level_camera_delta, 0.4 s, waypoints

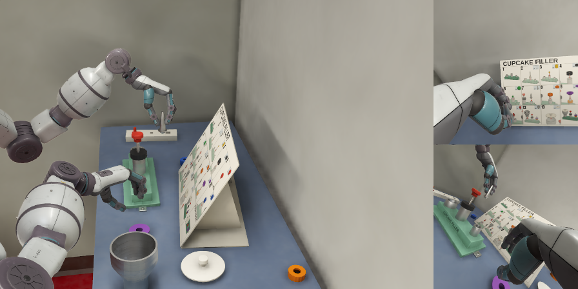R -240 807 1208, 36 89 27, 70 -45 55, 42, tips 21 27 153, 34 89 155, 9 90 155. L -171 686 1524, 17 90 -40, -93 1 -38, 10, tips 21 -41 153, 34 -72 155, 9 -71 154. Base. Camera 914, 1 45 89, 100 -3 0

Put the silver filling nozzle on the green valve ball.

R499500500500501499499t500500500 L479515401499519501490t501491498i499505498m499504498 B500500500
